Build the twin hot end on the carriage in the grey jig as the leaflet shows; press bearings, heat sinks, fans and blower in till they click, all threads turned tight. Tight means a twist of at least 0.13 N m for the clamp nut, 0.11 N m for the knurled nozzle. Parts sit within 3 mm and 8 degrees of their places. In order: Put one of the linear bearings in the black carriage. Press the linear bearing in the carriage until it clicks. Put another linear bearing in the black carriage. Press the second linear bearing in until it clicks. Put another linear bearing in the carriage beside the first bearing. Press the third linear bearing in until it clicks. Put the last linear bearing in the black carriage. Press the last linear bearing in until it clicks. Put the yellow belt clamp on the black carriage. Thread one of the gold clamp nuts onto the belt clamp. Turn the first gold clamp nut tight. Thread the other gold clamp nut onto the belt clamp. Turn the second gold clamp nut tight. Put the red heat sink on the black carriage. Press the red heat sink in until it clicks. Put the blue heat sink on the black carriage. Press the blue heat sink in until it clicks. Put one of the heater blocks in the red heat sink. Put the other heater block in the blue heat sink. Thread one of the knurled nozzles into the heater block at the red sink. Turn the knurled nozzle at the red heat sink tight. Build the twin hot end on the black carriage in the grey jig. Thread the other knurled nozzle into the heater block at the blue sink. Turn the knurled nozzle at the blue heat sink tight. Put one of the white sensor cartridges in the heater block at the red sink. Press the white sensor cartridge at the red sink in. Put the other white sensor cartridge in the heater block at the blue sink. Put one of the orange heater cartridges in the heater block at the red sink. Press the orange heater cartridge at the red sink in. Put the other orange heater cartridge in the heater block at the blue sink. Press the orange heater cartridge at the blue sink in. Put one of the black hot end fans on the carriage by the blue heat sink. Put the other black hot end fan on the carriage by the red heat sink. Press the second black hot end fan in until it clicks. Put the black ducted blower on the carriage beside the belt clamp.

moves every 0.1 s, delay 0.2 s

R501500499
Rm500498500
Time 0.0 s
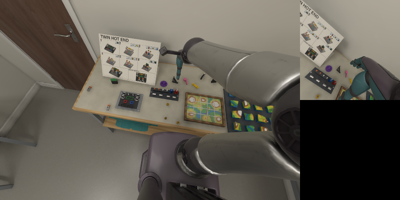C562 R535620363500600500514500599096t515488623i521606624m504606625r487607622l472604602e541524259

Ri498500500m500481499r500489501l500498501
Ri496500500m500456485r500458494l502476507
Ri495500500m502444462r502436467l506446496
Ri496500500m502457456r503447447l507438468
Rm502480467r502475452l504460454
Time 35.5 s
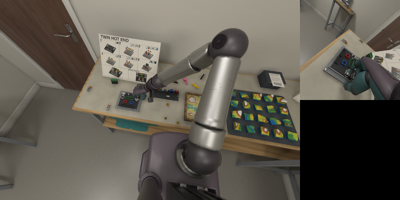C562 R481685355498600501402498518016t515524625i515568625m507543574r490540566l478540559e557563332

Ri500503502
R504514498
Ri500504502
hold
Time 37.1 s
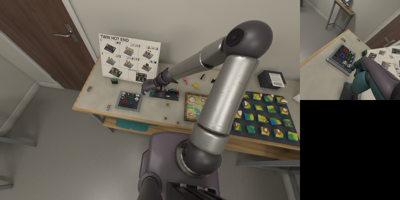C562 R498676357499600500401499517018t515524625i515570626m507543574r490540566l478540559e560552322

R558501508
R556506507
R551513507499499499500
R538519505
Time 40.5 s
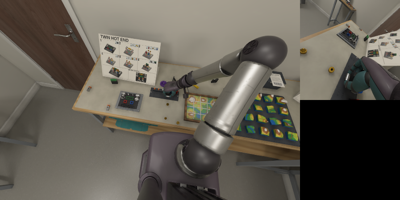C562 R531690363500600500402500518010t515529625i515565626m507543574r490540566l478540559e579562322

Rm500500497r500500497l501501498
Rm500500497r500500497l500500498
Rm500500497l500500498
Rm500500497r500500497l500500498
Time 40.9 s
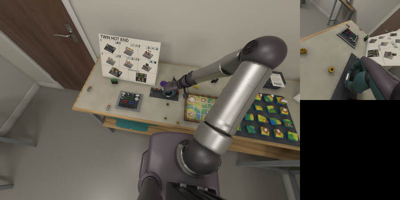C562 R531690363500600500402500518008t515530624i516564625m507543570r490540562l479540556e579562322

hold
Rm500500497r500501497l500501498
R498494499
R495484499
R483476499m500501498r499501499l500501498
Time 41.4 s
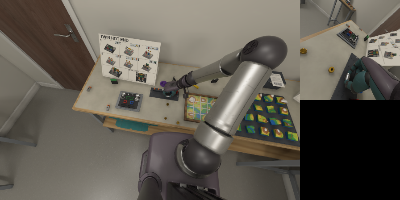C562 R531690363500600500402500518008t515530624i516564625m507544565r490540558l479541553e579562322

R466475498e475480497
R450479497e469484502
R440485497r500502499e467490507
R437490496e467495509
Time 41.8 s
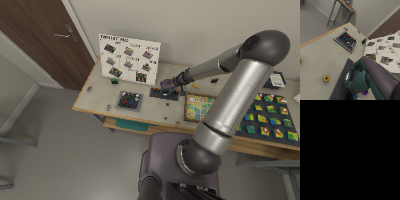C562 R525684363500600500402500518009t515530624i516564625m507544563r490541557l478542551e574557321

R436492496500501501500
R436493496
R436492497
R436493497
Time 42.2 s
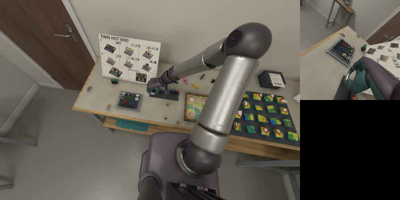C562 R501679362500600500402500518009t515530624i516564625m507545563r490543556l478542551e562554323

R436493497
R436493497
R436494496e449501502
R439499497e450505502
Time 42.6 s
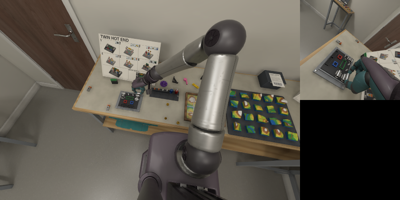C562 R483677358500600500401500517009t515530624i516564625m507545563r490543556l478542551e551555325

R443508496e455513506
R457516497e468520510
R475522498501501501500e484523514
R491519499e496519513
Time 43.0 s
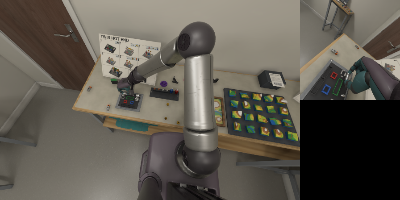C562 R460677357500600499401500517009t515530624i516564625m507545563r490543556l478542551e534556326

R499511499e501512509
Re501505504
hold
hold
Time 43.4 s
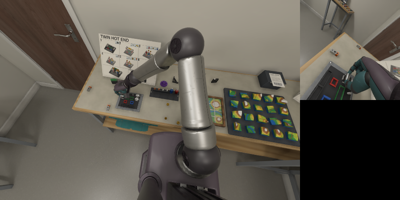C562 R454684357499600500402499518009t515530624i516564625m507545563r490543556l478542551e529563329

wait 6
R502500499
R502501499
R501503499
R501504499
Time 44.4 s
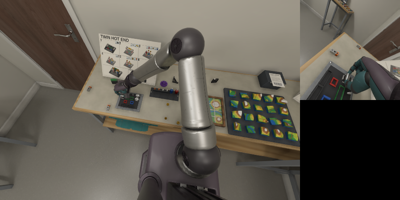C562 R454685357499600500402499518009t515530624i516564625m507545563r490543556l478542551e530563330

R501504499
R501504499
R501504499
R501503499
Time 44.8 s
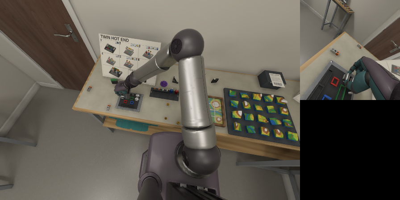C562 R454686357499600500402499518009t515530624i516564625m507545563r490543556l478542551e530564331

hold
hold
R501500499
hold
hold
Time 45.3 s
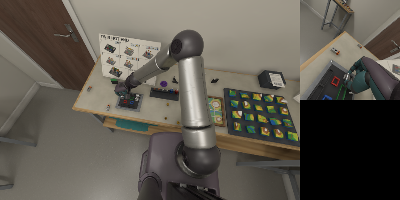C562 R454687357499600500402499518009t515530624i516564625m507545563r490543556l478542551e531566332

Rt501508498i501492498
Rt499500500i500499500
Rt500498500i500502500
Rt500496500i500504500
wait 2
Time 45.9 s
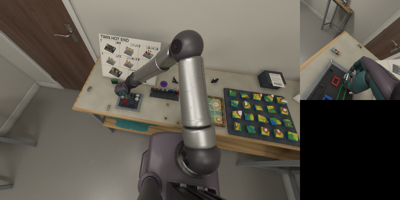C562 R454687357499600500402499518011t515529624i516565625m507545563r490543556l478542551e531566332

Rt500498500m500499505r500498504l500498504
hold
Rm500499505r500499504
Rr500500502
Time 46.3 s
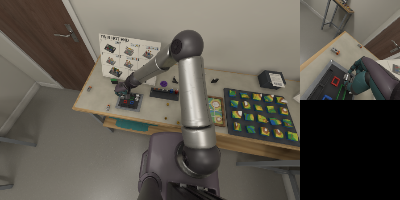C562 R454687357499600500402499518015t515526624i516568625m507544564r490543556l478541551e531566332

R501495499l501500501
R500488499t500498500
R494485500m500500501r500500501
R486488501m499500503r500500502l500500502
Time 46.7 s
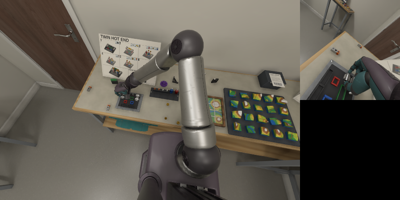C562 R454687357499600500402499518016t515525624i516568625m507543569r490541561l478540555e531566331

R482495502i499501500m499500504
R484501502m500500502r500500502l500500503
R490504501m500500502r500500502
R496506499m500501502r500500502
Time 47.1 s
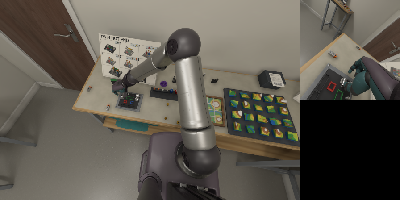C562 R450683358499600500402499518017t515524624i516569625m506543571r490541562l478540557e526563329

R500507499l501500501
R501507498r500499501
R502509498m500500501r500499501
R502512498t500500501
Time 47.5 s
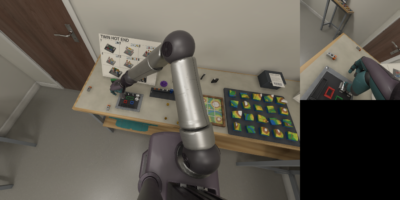C562 R447685358499600500402499518018t515524624i515570625m506543573r490541564l478540559e524565329

R502513498
Rr500500501
hold
Rt501499502
